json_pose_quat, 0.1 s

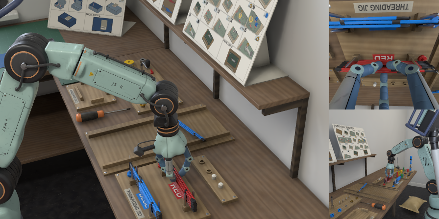R 453 -150 65, 6 -2 -100, 50 86 1, 17, tips 0 -13 146, 12 7 145, -20 11 147. Base. Camera 73 -1149 952, 29 80 -53, 93 -36 -4
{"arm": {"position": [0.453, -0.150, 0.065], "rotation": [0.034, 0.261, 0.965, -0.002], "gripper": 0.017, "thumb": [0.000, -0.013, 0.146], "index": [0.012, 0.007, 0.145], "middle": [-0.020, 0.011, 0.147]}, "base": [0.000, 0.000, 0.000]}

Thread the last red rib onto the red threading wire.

{"arm": {"position": [0.454, -0.150, 0.062], "gripper": 0.020, "thumb": [0.000, -0.016, 0.146], "index": [0.015, 0.009, 0.145], "middle": [-0.022, 0.012, 0.147]}}
